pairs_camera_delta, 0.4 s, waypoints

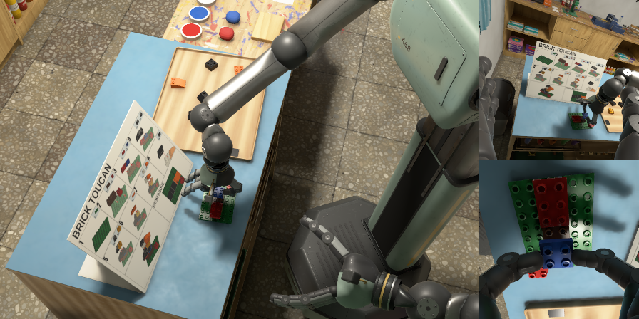R -63 93 1511, -3 53 85, -99 -15 6, 25, tips 0 -24 129, 23 92 137, 0 19 131, -23 92 138. L 100 184 951, -88 -22 41, 35 -90 26, 126, tips 0 76 145, 23 -74 147, 0 -74 147, -23 -74 147. Base. Camera 2166, 2 -53 -85

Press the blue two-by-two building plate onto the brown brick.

R: position x=+0 y=+3 z=+3 rotation rx=-0.1 ry=-0.1 rz=+0.1 grip=-15 thumb thumb_x=+0 thumb_y=+2 thumb_z=-1 index index_x=+0 index_y=+0 index_z=+0 middle middle_x=+0 middle_y=-3 middle_z=-2 ring ring_x=+0 ring_y=+0 ring_z=+0 | L: position x=+0 y=-1 z=+0 rotation rx=-0.1 ry=+0.0 rz=+0.0 | base forward=+0 left=+0 turn_left=+0.0
